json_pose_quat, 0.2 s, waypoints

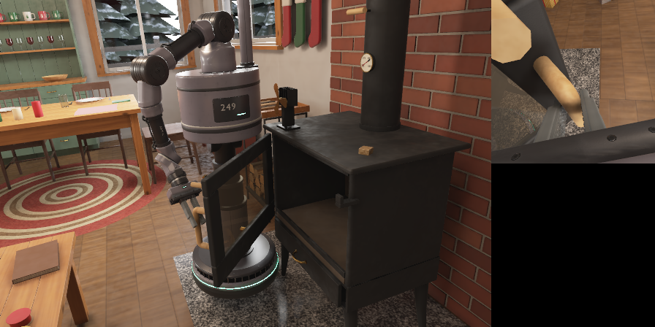R 351 -217 654, 67 19 -72, 27 -96 0, 22. Camera 1407 -395 1249, -89 31 -35, 35 93 -7
{"arm": {"position": [0.351, -0.217, 0.654], "rotation": [0.051, -0.917, -0.129, -0.373], "gripper": 0.022}}

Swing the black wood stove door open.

{"arm": {"position": [0.388, -0.183, 0.654], "rotation": [0.072, -0.908, -0.172, -0.375], "gripper": 0.017}}
